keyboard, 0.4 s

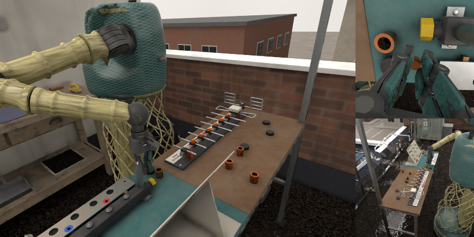R -160 545 693, 1 100 0, -81 0 -58, 14. Base. Camera 616, -2 44 90, 100 5 0

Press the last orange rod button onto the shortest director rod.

> d71 r29 w37 x6
